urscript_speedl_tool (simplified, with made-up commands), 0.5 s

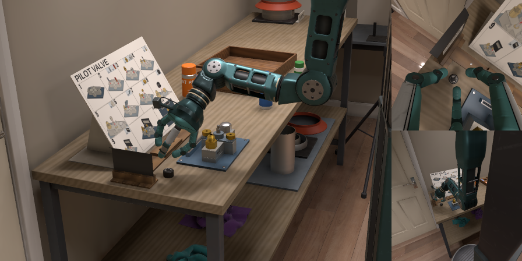R -104 702 1476, -52 85 8, 27 7 96, 42, tips 0 -29 152, 25 15 153, -26 15 152. Base. Camera 1636, -1 40 91, 100 3 0

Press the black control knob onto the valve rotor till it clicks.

speedl(in_tool([-0.016, -0.001, 0.023, 0.00, 0.00, 0.00]), a=5)
rq_move(182)
set_thumb([0.000, 0.000, 0.000])
set_index([0.000, 0.000, 0.000])
set_middle([0.000, 0.000, 0.000])
set_base([0.000, 0.000, 0.000])
